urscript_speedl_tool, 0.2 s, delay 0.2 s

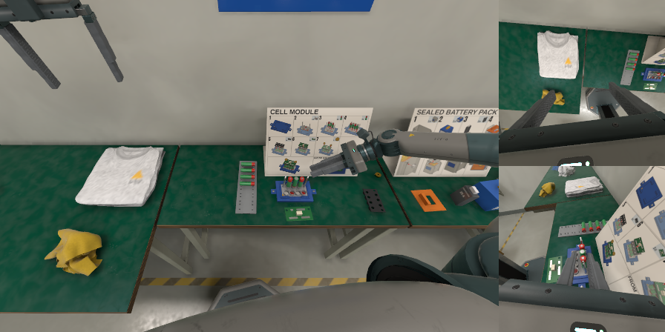R 247 600 438, -81 59 0, 17 23 96, 24. L -379 232 436, 0 100 0, 98 0 22, 128. Base. Camera 1533, 0 79 61, 100 0 0

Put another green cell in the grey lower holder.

speedl(in_tool([0.099, -0.072, 0.069, 0.01, -0.12, 1.58]), a=5) # right
rq_move(206) # right
speedl(in_tool([0.002, -0.001, 0.001, 0.00, 0.00, 0.00]), a=5) # left
rq_move(0) # left
set_base([0.000, 0.000, 0.00])
